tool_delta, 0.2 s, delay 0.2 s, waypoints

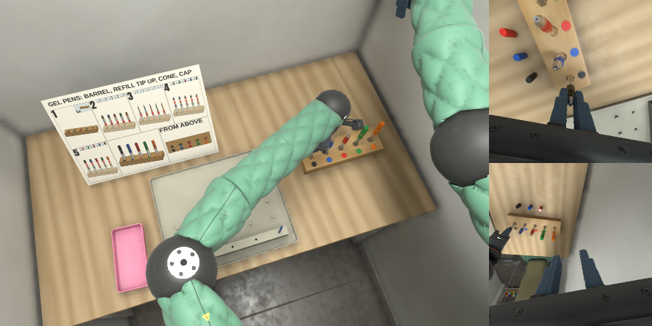R 383 655 655, 19 95 -24, 78 0 63, 30. L 205 947 432, 1 100 0, -26 0 -97, 11. Base. Camera 1068, 0 93 37, 100 0 0

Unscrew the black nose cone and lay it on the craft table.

R501501500 L500500500500499395489 B500499500
